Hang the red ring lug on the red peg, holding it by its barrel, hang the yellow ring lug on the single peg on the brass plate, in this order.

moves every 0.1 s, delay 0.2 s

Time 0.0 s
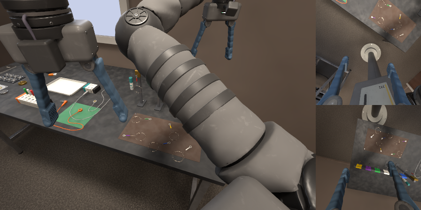C540 R545553379500600500400500491124e488520327 L463552300500600500600500509124e394502256

hold
R500500499
R502500496498501499500
R505499489496502498500
R510498481493503497500
R513496472490505496500e500495498
R517494463487506494500e501494497
R519491456484508493500e501493497
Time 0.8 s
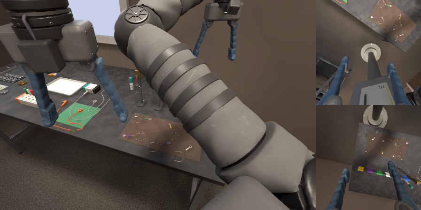C540 R548552374503600493400503495124e489518327 L463552300500600500600500509124e394502256

R520486448481509492500e501491495
R521482442478510491500e501489495
R520477438476511490500e501489494
R519472435474511490500e502488493
R517466434473511489500e502487493
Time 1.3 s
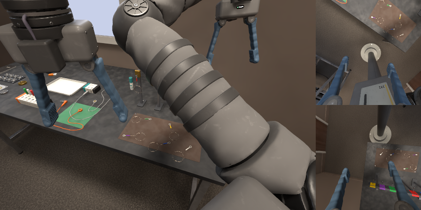C540 R557546352512593466401514506124e489515325 L463552300500600500600500509124e394502256

R515461434472511489500e502487493
R512457437472511489500e502488492
R509454441472511490500e502488493
R506452446473511490500e502489493
R504452452474510490500e502490493
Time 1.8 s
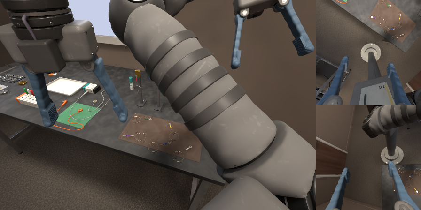C540 R563530325516571432406533512124e489510321 L463552300500600500600500509124e394502256

R502454459476509491500e502491494
R500457466479507492500e501492494
R499462473482506493500e501494495
R499467479485505494500e501495496
R499475485488504496500e501496498
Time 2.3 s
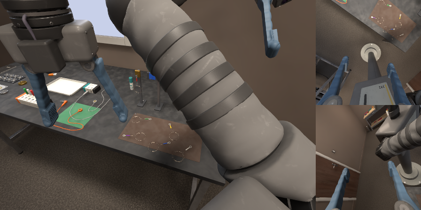C540 R564511307514543411413549510124e490505318 L463552300500600500600500509124e394502256

R499483490491503497500e501498499
R499490494e500499499
R499495497497501499500
hold
R500500500
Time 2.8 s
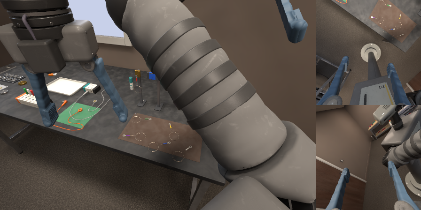C540 R563504303511532406416554508124e490504317 L463552300500600500600500509124e394502256

hold
hold
Re499506504
Re498520515
Re497536526
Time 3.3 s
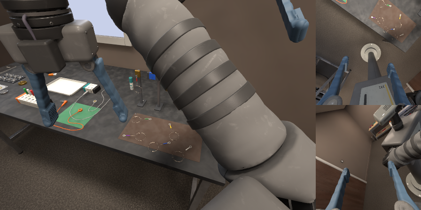C540 R563504303511531406416554508124e490505318 L463552300500600500600500509124e394502256

Re500547534
Re505552537
Re511554537
Re517555537
Re524555537
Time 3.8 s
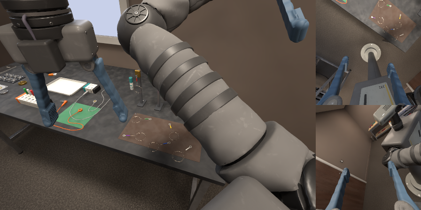C540 R563504303511532406416553508124e491523331 L463552300500600500600500509124e394502256

Re531555536
Re537553534
Re544550531
Re550547528
Re556543525
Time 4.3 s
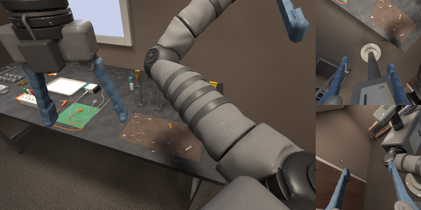C540 R563504303511532406416554508124e504546346 L463552300500600500600500509124e394502256

Re561539521
Re564533517
Re567528513
Re569522509
Re567516505
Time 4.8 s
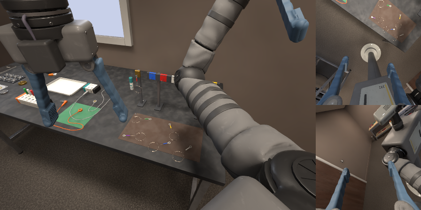C540 R563504303512531406416554507124e529562355 L463552300500600500600500509124e394502256

Re548509502
hold
R500500500
hold
hold
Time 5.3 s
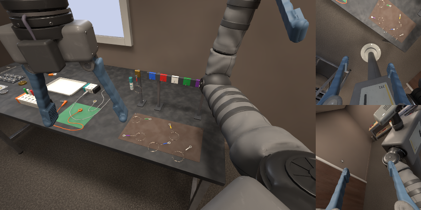C540 R563504303512531406416554507124e547566356 L463552300500600500600500509124e394502256

R496497499496502499460 L491504497502498498460
R491495498491503497460 L482508493504495495460
R485491497486506495460 L472513490507492491460
R480488498482507494500 L467516489508490488460
R477487499480509494500 L467519490509488486460
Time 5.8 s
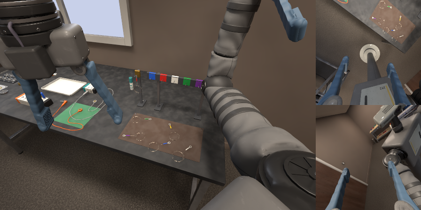C540 R561502302509523403418557505124e550570355 L458554298505600504599495513103e386507252

R472486500479510494500 L469521492508488486460
R468486501479511494500 L473523494508488486460
R465487502480512494460 L478524498508489486460
R460488503481513495460 L482526501507489485463
R457490504482514496460 L485527504507489485500
